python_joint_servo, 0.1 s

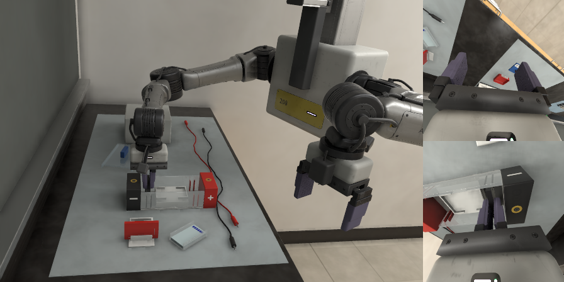R joints 78 16 -85 77 79 -89 -7, 585 -42 64, -1 0 -100, 92 -38 -1, 7. L joints 107 71 -96 104 98 -98 33, 473 429 243, 0 0 -100, 0 100 0, 94. Torso joints 370. Base. Camera 958 737 573, -54 -74 -40, -83 55 10
right.servo_j([1.356, 0.288, -1.485, 1.350, 1.376, -1.553, -0.121])
right.gripper.move(0.007)
left.servo_j([1.859, 1.238, -1.674, 1.809, 1.702, -1.713, 0.576])
left.gripper.move(0.094)
torso.move(0.370)
base.move(0.000, 0.000, 0.000)

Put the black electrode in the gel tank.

right.servo_j([1.342, 0.285, -1.491, 1.343, 1.364, -1.540, -0.125])
right.gripper.move(0.004)
